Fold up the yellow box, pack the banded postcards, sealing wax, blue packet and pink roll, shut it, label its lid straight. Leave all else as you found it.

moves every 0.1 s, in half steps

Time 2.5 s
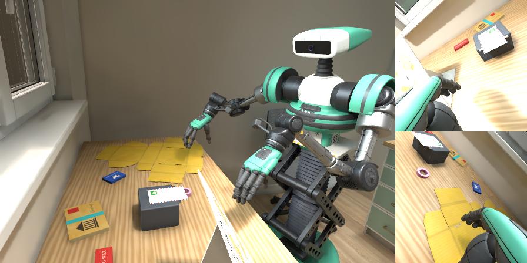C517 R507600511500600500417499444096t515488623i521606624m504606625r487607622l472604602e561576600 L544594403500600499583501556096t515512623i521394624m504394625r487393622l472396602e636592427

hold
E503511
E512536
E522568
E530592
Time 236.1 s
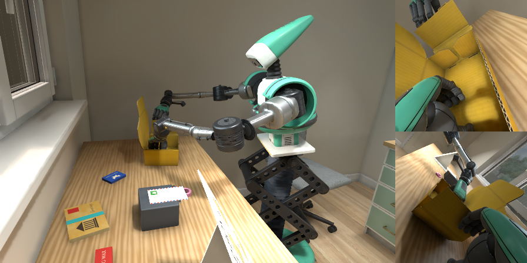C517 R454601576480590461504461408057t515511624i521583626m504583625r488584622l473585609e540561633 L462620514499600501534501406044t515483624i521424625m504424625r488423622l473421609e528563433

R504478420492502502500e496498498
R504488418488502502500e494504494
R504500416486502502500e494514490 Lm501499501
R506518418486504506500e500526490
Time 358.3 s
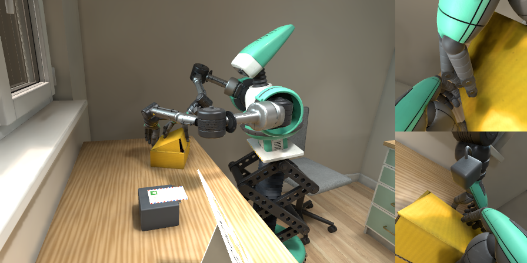C517 R480599524490600501401490511096t515492624i521603625m504604624r487603622l472598606e505529603 L453609526491600501504501400030t514475624i521430626m504430625r488429621l473428609e515556444

Ri500497501
hold
hold
R496516504500498496500
R492518505
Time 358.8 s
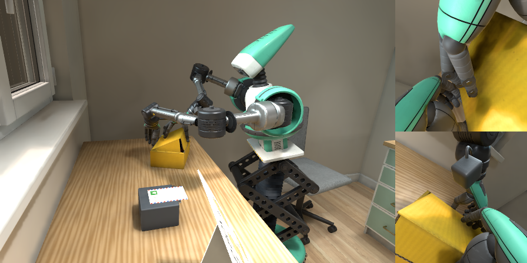C517 R480599524490599501401490510096t516491624i521602625m503603625r487603622l472598606e505529603 L453609526491600501504501400031t515476624i521430626m504430625r488429621l473428609e515556444

R489518507500498496500
hold
R492518505i500497501
Lt505502501
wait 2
R498506502500500498500
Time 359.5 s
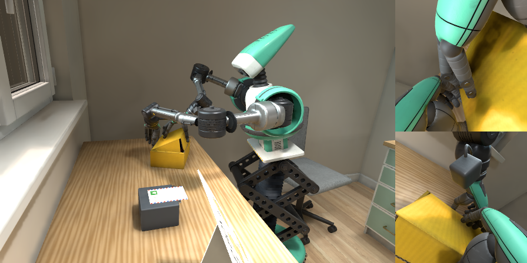C517 R480599524490599501401490509096t517489624i521602626m503602625r487603622l472598606e505529603 L453609525491600501504501400031t515477625i521430626m504430625r488429621l473428609e515556444

R500496498
R496492498500500494500
R492490499499500490500t499507501i500496501m501496500 Lt505501500
R488494501499500490500
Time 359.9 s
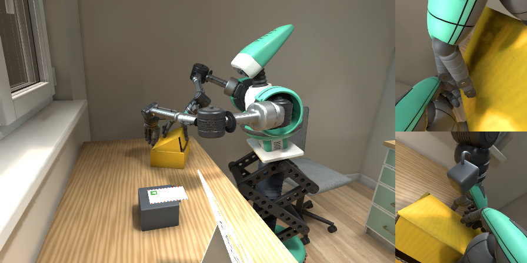C517 R479598524493600500401493509090t516494625i520600626m504599625r487603622l472598606e505529604 L453609526491600501504501400032t516477625i521430626m504430625r488429621l473428609e515556444

R488500501499500492500t500506501
R490502501t500505501i500501500m500500501 Lt504500500
R494504502t501504501m499501500r500501500e500498500
Rt501503501i500502499e500496498 Lt504500500
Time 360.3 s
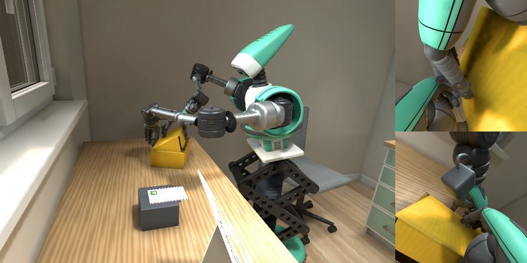C517 R478597524496600500401496509093t515492624i520600626m504599625r487603622l472598606e506529605 L453609525491600501504501400032t516477625i521430626m504430625r488429621l473428609e515556444

hold
Rt501504501m500501500r500501500
Rt500505501i501502500 Lt504500500
hold
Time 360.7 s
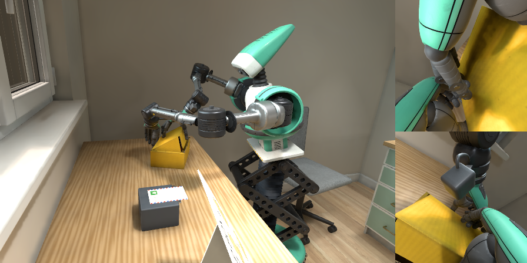C517 R478598524496600500400496509096t516490623i521602625m503600625r487604622l472598606e506529605 L453609525491600501504501400031t516476625i521430626m504430625r488429621l473428609e515556444

R498506500502500502500t499504501r500501500 Lt503500500
R500510502502498504500
R500512502502498506500
R500512502502500506500r500501500
